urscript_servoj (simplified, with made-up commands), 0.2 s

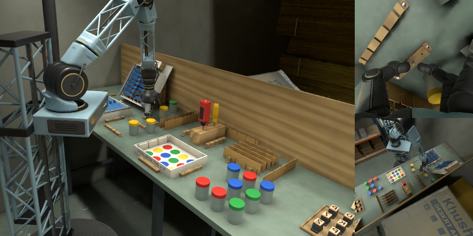R joints -42 41 20 120 -40 21 12, 360 495 28, 5 7 -100, 13 99 7, 16, tips 0 -21 158, 30 125 157, 0 19 160, -30 124 157. Torso joints 564. Base. Camera 480 -1136 672, 2 93 -37, 100 0 6
servoj([-0.7343, 0.7089, 0.3552, 2.0902, -0.6955, 0.3674, 0.2116])
rq_move(228)
set_thumb([0.000, -0.021, 0.158])
set_index([0.030, 0.125, 0.157])
set_middle([0.000, 0.019, 0.160])
set_ring([-0.030, 0.124, 0.157])
set_torso([0.564])
set_base([0.000, 0.000, 0.0000])

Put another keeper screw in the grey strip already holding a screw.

servoj([-0.7397, 0.7133, 0.3484, 2.0903, -0.6995, 0.3604, 0.2165])
set_thumb([0.000, -0.020, 0.158])
set_index([0.030, 0.125, 0.156])
set_middle([0.000, 0.018, 0.160])
set_base([0.000, 0.000, -0.0003])
